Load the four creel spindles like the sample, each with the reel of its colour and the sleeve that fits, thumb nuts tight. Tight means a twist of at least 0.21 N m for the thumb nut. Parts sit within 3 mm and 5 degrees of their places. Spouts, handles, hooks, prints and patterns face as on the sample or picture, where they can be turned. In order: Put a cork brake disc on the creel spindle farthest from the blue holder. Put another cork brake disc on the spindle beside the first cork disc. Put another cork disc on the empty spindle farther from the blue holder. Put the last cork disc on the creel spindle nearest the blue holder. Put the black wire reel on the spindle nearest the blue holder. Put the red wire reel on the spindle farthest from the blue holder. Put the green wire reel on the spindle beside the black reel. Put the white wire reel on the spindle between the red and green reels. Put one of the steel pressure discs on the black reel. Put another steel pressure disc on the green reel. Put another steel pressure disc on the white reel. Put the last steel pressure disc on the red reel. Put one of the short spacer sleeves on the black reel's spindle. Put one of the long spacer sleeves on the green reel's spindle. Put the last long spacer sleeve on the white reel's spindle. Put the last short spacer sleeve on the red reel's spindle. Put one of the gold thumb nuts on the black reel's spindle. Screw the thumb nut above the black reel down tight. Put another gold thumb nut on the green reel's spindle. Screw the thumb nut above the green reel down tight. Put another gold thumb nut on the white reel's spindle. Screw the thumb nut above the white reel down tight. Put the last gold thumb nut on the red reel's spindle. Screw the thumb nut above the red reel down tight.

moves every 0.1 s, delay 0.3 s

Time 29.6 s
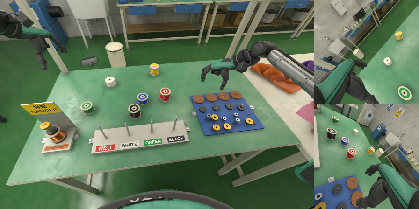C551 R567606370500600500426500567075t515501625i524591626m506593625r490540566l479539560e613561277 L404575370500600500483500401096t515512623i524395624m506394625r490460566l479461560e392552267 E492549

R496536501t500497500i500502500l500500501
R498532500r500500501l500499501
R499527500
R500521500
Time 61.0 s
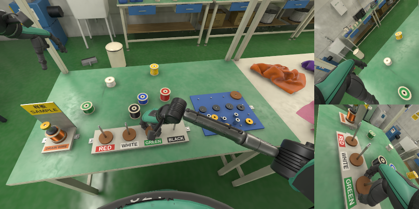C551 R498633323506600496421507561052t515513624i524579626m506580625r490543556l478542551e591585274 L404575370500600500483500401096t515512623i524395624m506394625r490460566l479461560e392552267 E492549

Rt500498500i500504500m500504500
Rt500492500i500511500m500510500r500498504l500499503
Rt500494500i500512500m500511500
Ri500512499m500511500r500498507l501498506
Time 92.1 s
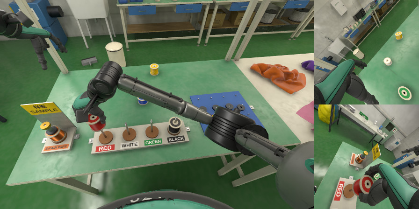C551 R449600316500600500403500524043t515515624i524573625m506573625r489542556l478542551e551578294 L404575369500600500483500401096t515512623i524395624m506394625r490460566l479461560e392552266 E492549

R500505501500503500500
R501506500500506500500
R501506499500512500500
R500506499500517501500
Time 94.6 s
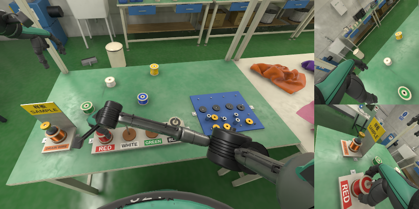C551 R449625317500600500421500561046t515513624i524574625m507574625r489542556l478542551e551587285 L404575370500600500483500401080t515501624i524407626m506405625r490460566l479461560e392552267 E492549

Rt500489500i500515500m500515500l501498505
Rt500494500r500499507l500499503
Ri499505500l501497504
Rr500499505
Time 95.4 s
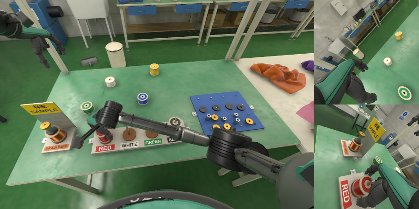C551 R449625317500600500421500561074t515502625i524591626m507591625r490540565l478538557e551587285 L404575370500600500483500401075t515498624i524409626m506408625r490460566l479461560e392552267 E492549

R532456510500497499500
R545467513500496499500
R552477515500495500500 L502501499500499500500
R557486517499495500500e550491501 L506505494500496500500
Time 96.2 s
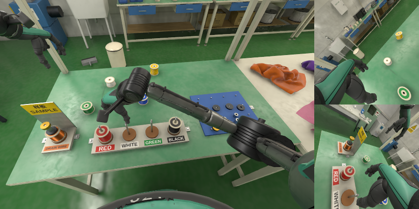C551 R471602323499600500416499555074t515502625i523591626m507591625r490540566l478539560e569582290 L404576369500600500485500401075t515498624i524409626m506408625r490460566l479461560e392553265 E492549

R558498517499495500500 L512533487499481500500
R558499518499495500500 L511532489500481500500
R558500518499495500500 L511532490500481500500
R557500518500495500500 L510532490500482499500
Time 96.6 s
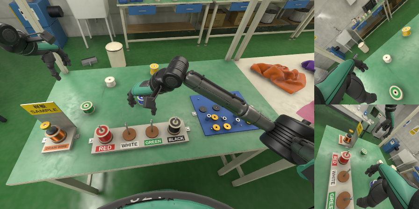C551 R494600330500600501413499549074t515502625i523591626m507591625r490540566l478539560e589577286 L410587363500600500507501400075t515498624i524409626m506408625r490460566l479461560e389558258 E492549

R557501517500495499500 L508533491499482499500
R557501517500495499500 L506535493499481500500
R558502517500495500500 L505536494500481500500
R558502517500495500500 L505538496500482500500
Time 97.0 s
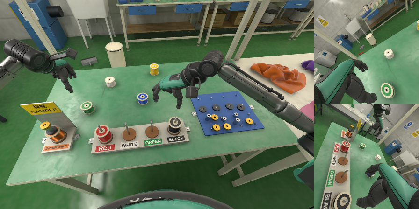C551 R517600337499600500410499543074t515502625i523591626m507591625r490540566l478539560e605570279 L414599358500600501532501405075t515498624i524409626m506408625r490460566l479461560e391563256 E492549

R557503517500495500500 L503538497500484500500
R557503517500495500500 L502535499500487500500
R557503518500495500500 L500529499500490500500
R557504517500495499500 L500517499500494500500e506504503
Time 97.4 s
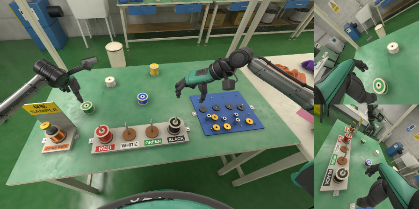C551 R540600343500600501407499536074t515502625i523591626m507591625r490540566l478539560e615563272 L416614356500600501555500416075t515498624i524409626m506408625r490460566l479461560e395570256 E492549

R556505517500495499500 L500506500e501499502
R556506517500496499500
R553507516500497500500
R544511513500497500500
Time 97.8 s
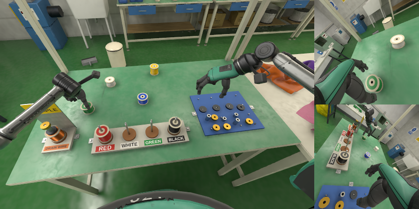C551 R563602350499600500404499529074t515502625i523591626m507591625r490540566l478539560e618559269 L417625355501600500567500425075t515498624i524409626m506408625r490460566l479461560e400575257 E492549

R532514509
R517511505
hold
hold
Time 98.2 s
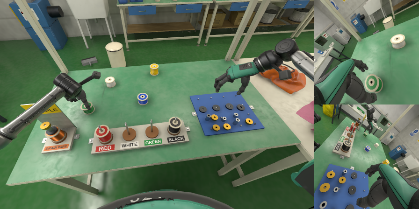C551 R584605356499600500403499525074t515502625i523591626m507591625r490540566l478539560e617559271 L417626355500600501567500426075t515498624i524409626m506408625r490460566l479461560e399574257 E492549

hold
hold
L501508499499500501500
L502517497
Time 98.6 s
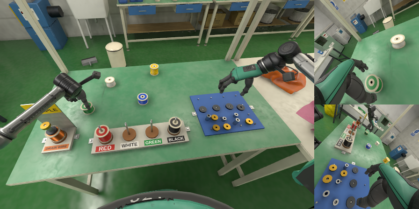C551 R588607358499600500403499524074t515502625i523591626m507591625r490540566l478539560e616559273 L417626355500600501567500426075t515498624i524409626m506408625r490460566l479461560e399574257 E492549

L502520497
L500516499
L500511500
L501509500
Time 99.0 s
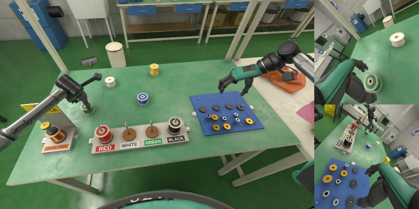C551 R588607358500600500403500524074t515502625i523591626m507591625r490540566l478539560e616559273 L417629355500600500567500426075t515498624i524409626m506408625r490460566l479461560e400575257 E492549

hold
hold
hold
hold
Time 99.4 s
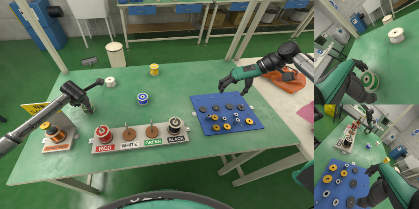C551 R588607358500600500403500524074t515502625i523591626m507591625r490540566l478539560e616559273 L417634355500600500567500426075t515498624i524409626m506408625r490460566l479461560e401577257 E492549

hold
Lt500494500i500504500m500505500
hold
Lt500494500i500504500m500505500
Lt500495500i500504500m500505500
Lt500495500i500504500m500505500
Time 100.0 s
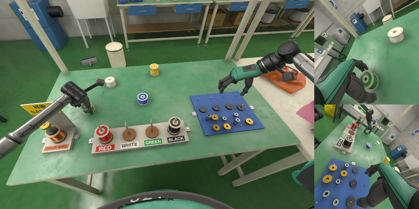C551 R588607358500600500403500524074t515502625i523591626m507591625r490540566l478539560e616559273 L417634355500600500567500426070t515496624i524411626m506410625r490460566l479461560e402577257 E492549

Lt500495500i500504500m500505500
Lt500496500i500505500m500505500
Lt500496500i500505500m500505500
Lt500496500i500505500m500505500
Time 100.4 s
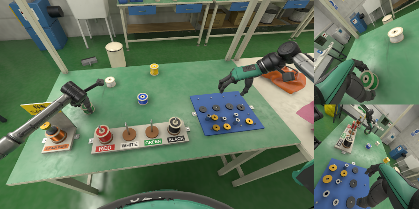C551 R588607358500600500403500524074t515502625i523591626m507591625r490540566l478539560e616559273 L417634355500600500567500426058t515489624i524416626m506417625r490460566l479461560e402577257 E492549

Lt500496500i500505500m500505500
Lt500496500i500505500m501500500
Lt500496500i500505500
Lt499500500i500501500m500501500
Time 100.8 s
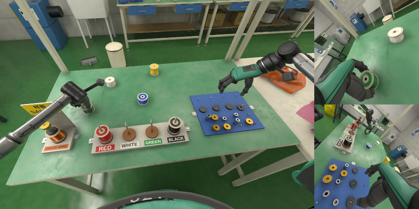C551 R588607358500600500403500524074t515502625i523591626m507591625r490540566l478539560e616559273 L417634355499600500567500426047t515484624i524422626m506423625r490460566l479461560e402577257 E492549

Lt500494499i500503499m500505499r500500499l500500499
Lt501487498i499507499m499508498r500500497l500500497
Lt502482497i499509499m500509498l501500497
L500495499i499508499r500500497
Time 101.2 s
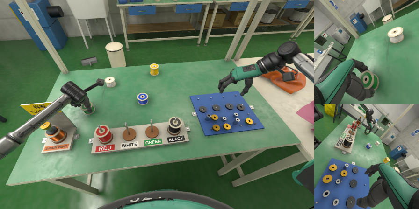C551 R588607358500600500403500524074t515502625i523591626m507591625r490540566l478539560e616559273 L417634355500600500567500426046t515484624i524424626m506422626r490460566l479461559e402577257 E492549

L500486499500501500500t501482497i499509498m500509498r500500497l501499498
L507476497500504500500l501500498
L519469493500509500500r500500497l500500498
L532468487500513500500r500500497l500500498
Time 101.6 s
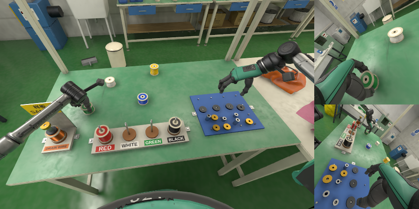C551 R588607358500600500403500524074t515502625i523591626m507591625r490540566l478539560e616559273 L417633354499600500567500425043t516482624i524425626m506424625r490460563l479461557e401577257 E492549

L541470483500517500500
L546476481500519500500r500499498l500499498e494495497
L546480482500520500500e495495499
L545482483499520500500
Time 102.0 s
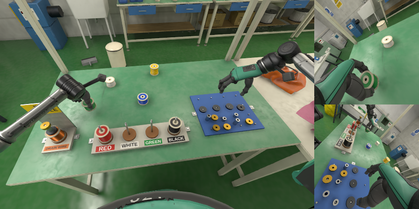C551 R588607358500600500403500524074t515502625i523591626m507591625r490540566l478539560e616559273 L426622351499600500556500417043t515482624i524426625m506424625r490460559l479460554e399575255 E492549

L543484483499520500500r500499499l500499499
L543485483500520499500
L542485483500520499500
L542485483500520500500r499499499l500499499
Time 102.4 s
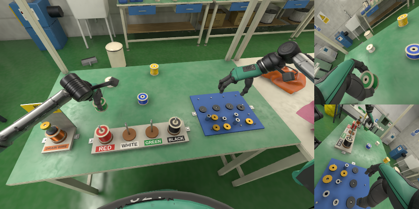C551 R588607358500600500403500524074t515502625i523591626m507591625r490540566l478539560e616559273 L444614344499600500532500405043t515482624i524426625m506424625r490459558l479459552e397573255 E492549

L542486483500520500500
L543487482500520500500
L544486482500520500500r500499499
L546487481499520500500e511500515
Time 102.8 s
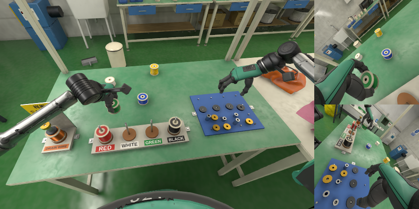C551 R588607358500600500403500524074t515502625i523591626m507591625r490540566l478539560e616559273 L461608337499600500505500400043t515482624i524426625m506424625r490458557l478458551e398573256 E492549

L548487481499519499500
L549490480499518499500
L547493481500516500500
L538499485500513500500
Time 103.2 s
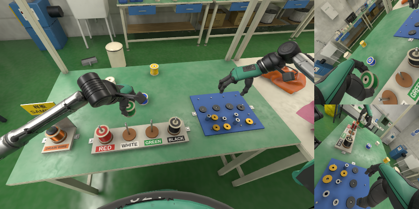C551 R588607358500600500403500524074t515502625i523591626m507591625r490540566l478539560e616559273 L481603328499600500474500403043t515482624i524426625m506424625r490457556l478458551e403574262 E492549

L526506489500509500500
L514509494500505499500
L506505497500502499500
hold
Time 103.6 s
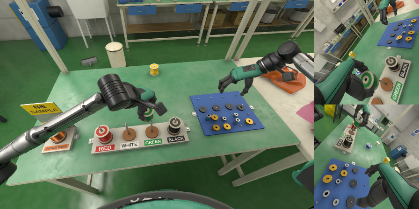C551 R588607358500600500403500524074t515502625i523591626m507591625r490540566l478539560e616559273 L496602323499600500458500409043t515482624i524426625m506424625r490457556l478458551e410576267 E492549

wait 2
L501501499
L501503498
L501504499
L500504501
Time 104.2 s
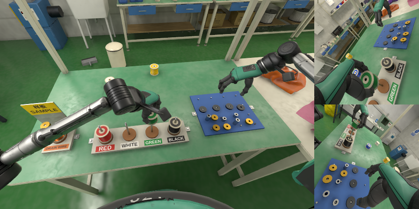C551 R588607358500600500403500524074t515502625i523591626m507591625r490540566l478539560e616559273 L498604321500600500455500411043t515482624i524426625m506424625r490457556l478458551e411577267 E492549

L500505501500497500500
L500507500500494500500
L500507499500488500500
L500507499500483500500
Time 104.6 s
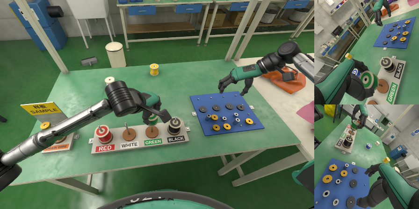C551 R588607358500600500403500524074t515502625i523591626m507591625r490540566l478539560e616559273 L499606321500600500455500411043t515482624i524426625m506425625r490457556l478458551e412578266 E492549

L500505500500480500500
L500506500500480500500
L500510500500483500500
L500516500500486500500e509507498
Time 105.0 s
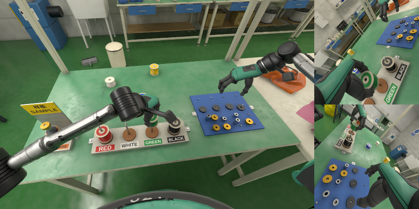C551 R588607358500600500403500524074t515502625i523591626m507591625r490540566l478539560e616559273 L499608321500600500469500405043t515482624i524426625m506425625r490457556l478458551e414581266 E492549

L500525500500492500500e504506496
L500532500e501506493
L499532500500499501500e499506491
L499527500
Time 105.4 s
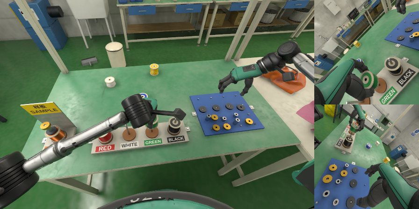C551 R588607358500600500403500524074t515502625i523591626m507591625r490540566l478539560e616559273 L499613321500600500492500400043t515482624i524426625m506425625r490457556l478458551e419584265 E492549

L499520500
L500514500
L500507500
hold
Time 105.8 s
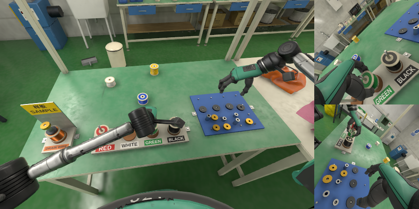C551 R588607358500600500403500524074t515502625i523591626m507591625r490540566l478539560e616559273 L499625321499600500496500400043t516482624i524426625m506425625r490457556l478458551e420586262 E492549

hold
Lt501486498i499506500m500506499
L499501500t500495500i500502500m500502500
Lt500501500i500499500m500499500
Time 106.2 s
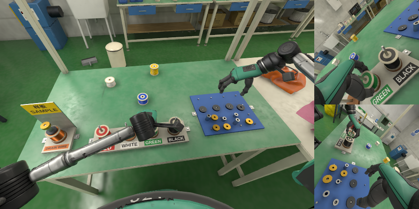C551 R588607358500600500403500524074t515502625i523591626m507591625r490540566l478539560e616559273 L499628321500600500496500400044t516483625i524425626m506424626r490457556l478458551e420587261 E492549

Lt500501500m500499500
Lt500502500i500498500m500498500
L500500500t500502500i500498500m500498500
Lt500505500i500494500m500495500r500501501l500501501
Lt500510500i500489500m500490500r500503503l501502504
Lt500512500i500487500m500488500r500502506l500501503
Ll501502506
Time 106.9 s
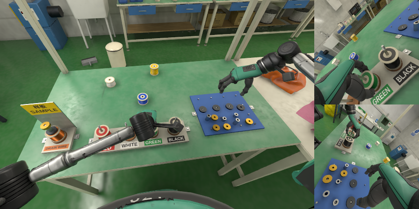C551 R588607358500600500403500524074t515502625i523591626m507591625r490540566l478539560e616559273 L499629321499600500496500400049t516486625i524423625m506422625r490457556l478458551e420587261 E492549

Lr500500503l500500503
Lr500500502l500500503
L499497501m500499500r500500502l500500502
L496482504r500500502
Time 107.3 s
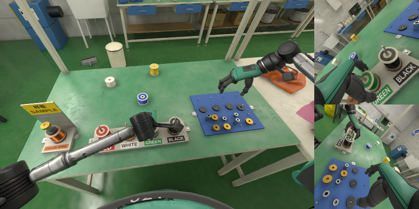C551 R588607358500600500403500524074t515502625i523591626m507591625r490540566l478539560e616559273 L499629321499600500496500400074t516498625i524409625m506410626r490460562l478460557e420587261 E492549

L491467511500498500500r500500502
L482462523500497499500r500500502l501500501
L473466535500495500500r500500502e491483515
L467472542500495500500t499499500l501501501e489482515
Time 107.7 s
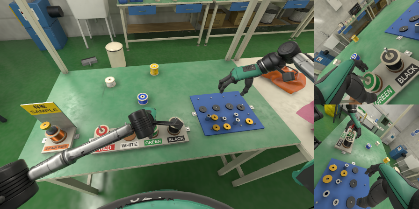C551 R588607358500600500403500524074t515502625i523591626m507591625r490540566l478539560e616559273 L498624323500600500496500400075t516498625i524409625m506409626r490460564l478460558e419587262 E492549

L465476544500494500500e491483514
L465480545500494500500e494485512
L465481545500494500500e496484512
L465485545500495500500e497485512
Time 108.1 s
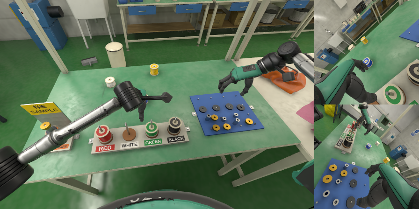C551 R588607358500600500403500524074t515502625i523591626m507591625r490540566l478539560e616559273 L487612336500600500502500400075t515498625i524409625m506409626r490460566l479461559e417581267 E492549

L467490542501495500500e498487511
L473500534501496500500
L481508523
L491510511
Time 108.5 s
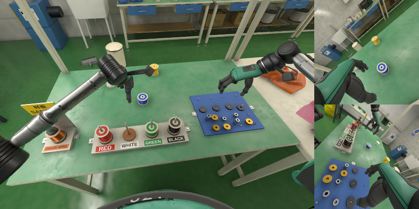C551 R588608358500600500403500524074t515502625i523591626m507591625r490540566l478539560e616559273 L472605357500600499511499401074t515498625i524409625m506409626r490460566l479461560e415573273 E492549

hold
L500501500
hold
L500500500
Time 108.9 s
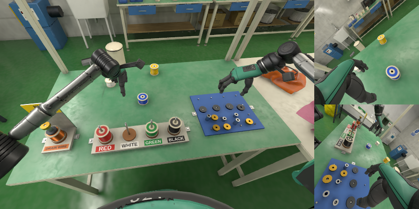C551 R588607358500600500403500524074t515502625i523591626m507591625r490540566l478539560e616559272 L467607363500600500513500401074t515498625i524409625m506409626r490460566l479461560e415573274 E492549

R500500499 L500499499
R500500497 L501499497 B503500500
R501500494 L500500494 B506500500
R501500492 L500500492 B509499500
R500500491 L500501490 B511499500
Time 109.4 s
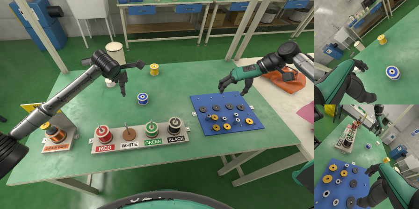C551 R588607357500600500403500524074t515502625i523591626m507591625r490540566l478539560e616559272 L467607363500600500513500401074t515498625i524409625m506409626r490460566l479461560e415573274 E492549

R500500488 L501500488 B513499500
R501500485 L502500485 B514499500
R501499484 L501500484 B515499500
R502499484 L500500484 B516499501
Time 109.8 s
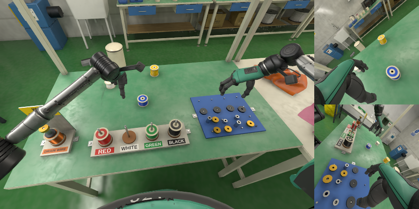C551 R588607354500600500403500524074t515502625i523591626m507591625r490540566l478539560e618558269 L467607359500600500513500401074t515498625i524409625m506409626r490460566l479461560e413573272 E492549

R501500484e511484487 L501500485 B516499501
R501500485 L500500486 B515499500
R501500487 L501499487 B514499500
R501500488 L501499488 B512499500
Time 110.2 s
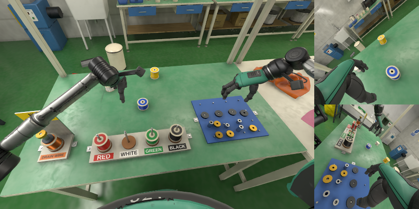C551 R589607348500600500403500524074t515502625i523591626m507591625r490540566l478539560e622555263 L467607353500600500513500401074t515498625i524409625m506409626r490460566l479461560e411575269 E492549

R500499490 L501500490 B509499500
R501499493 L500500493 B506500500
R501499496
hold
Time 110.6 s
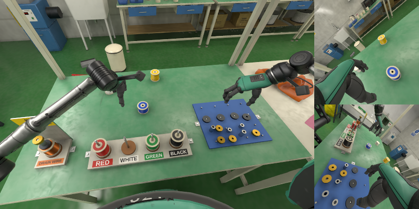C551 R589607343500600500403500524074t515502625i523591626m507591625r490540566l478539560e626549259 L468607348500600500513500401074t515498625i524409625m506409626r490460566l479461560e409576266 E492549

hold
R500500499
hold
hold
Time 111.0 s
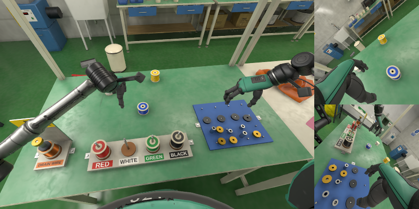C551 R589607341500600500403500524074t515502625i523591626m507591625r490540566l478539560e627546258 L468607347500600500513500401074t515498625i524409625m506409626r490460566l479461560e408576266 E492549

hold
hold
L499498501
L495493506
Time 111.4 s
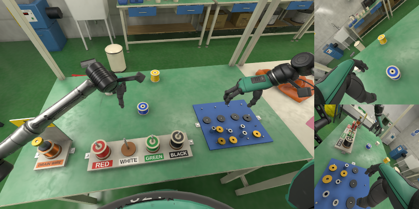C551 R589607341500600500403500524074t515502625i523591626m507591625r490540566l478539560e627546258 L467607347500600500513500401074t515498625i524409625m506409626r490460566l479461560e408576266 E492549

L489488513
L481492525
L473501534
L469509540
L468513541
